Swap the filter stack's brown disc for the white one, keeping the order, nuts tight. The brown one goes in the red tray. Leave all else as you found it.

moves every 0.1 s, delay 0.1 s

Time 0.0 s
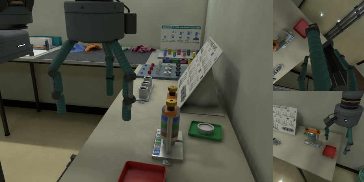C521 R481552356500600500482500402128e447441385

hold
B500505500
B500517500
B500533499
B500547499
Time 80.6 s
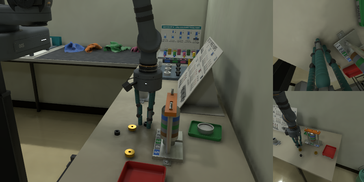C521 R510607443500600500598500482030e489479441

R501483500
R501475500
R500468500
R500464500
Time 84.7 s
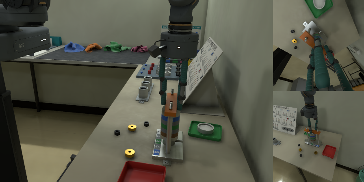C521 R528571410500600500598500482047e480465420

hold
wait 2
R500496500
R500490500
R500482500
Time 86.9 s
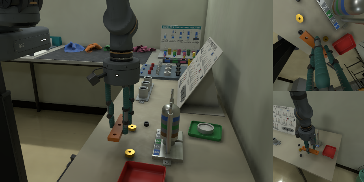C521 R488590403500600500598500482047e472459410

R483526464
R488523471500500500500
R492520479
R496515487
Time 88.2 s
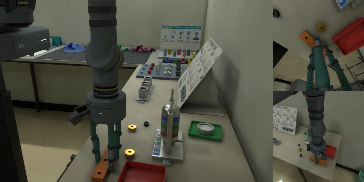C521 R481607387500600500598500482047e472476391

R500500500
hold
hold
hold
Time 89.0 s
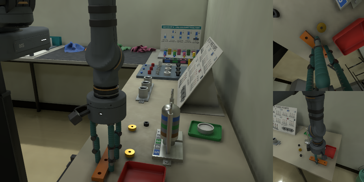C521 R481607387500600500598500482047e472476391

hold
hold
hold
hold
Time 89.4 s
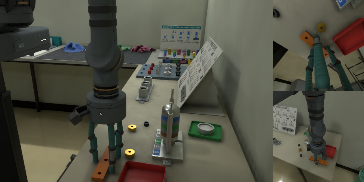C521 R481607387500600500598500482062e472476391

R500499500
R500496500
R500492500
R501486501500501500500
R503480502500502500508
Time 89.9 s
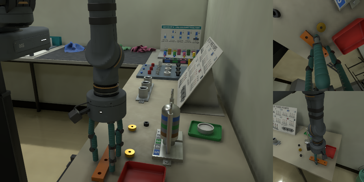C521 R481605387500600500598500482062e472474392

R509473504500505500500
R515468507500509500500
R521466511500514500500
R527466514500518500500
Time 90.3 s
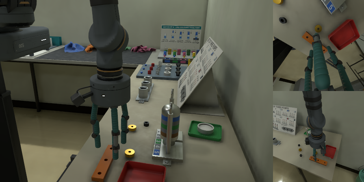C521 R485594389500600500597500474070e469465396

R532467516500521501500
R535467517500523501500
R536466518500523500500
R536467518500523500500
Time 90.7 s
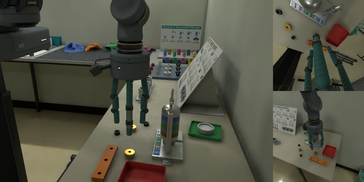C521 R497579395500600499585500447070e469456407

R535470518500524500500
R535475517500524500500
R535483517500523500500
R533493516500521499500
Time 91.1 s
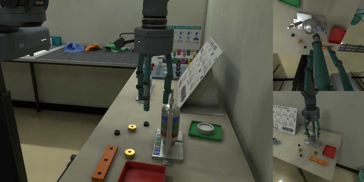C521 R510567402500600500565500424070e471454416

R527505514500517499500
R521513510500514500500
R514513507500509500500
R509509504500505499500
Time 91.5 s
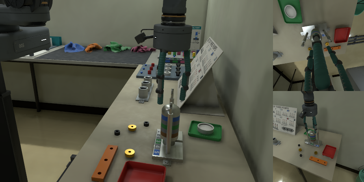C521 R524567409499600500538500408070e478460420

hold
R501501500500501499500
R500500500
hold
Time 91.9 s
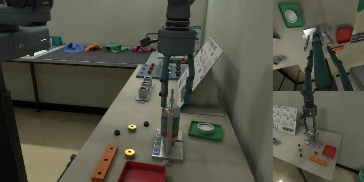C521 R526569410500600500533500406070e479462421

R500501500
R500506500
R499512500
R500522500
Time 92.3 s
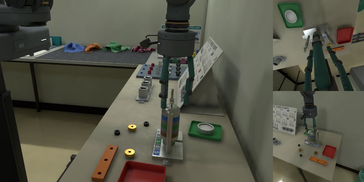C521 R526571410500600500533500406070e480463421

R500531499
R500534500
R500531500
R500526500
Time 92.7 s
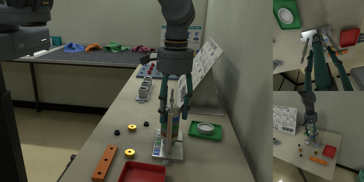C521 R526583410500600500533500406070e483470420

R500520500
R500513500
R499508500
hold
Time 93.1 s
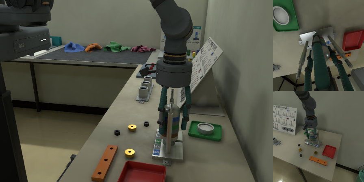C521 R526591410500600500533500406070e486476420

hold
hold
R500500500500500500480
hold
hold
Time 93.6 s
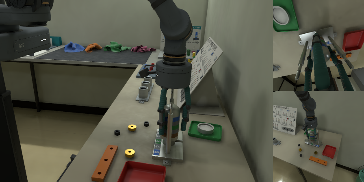C521 R526592410500600500533500406070e486476419

hold
hold
hold
R500500500500500500494
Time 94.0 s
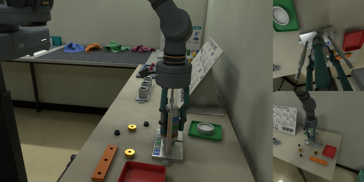C521 R526591410500600500533500406055e486476419

R500498500
R500496500
R500493500
R500492500
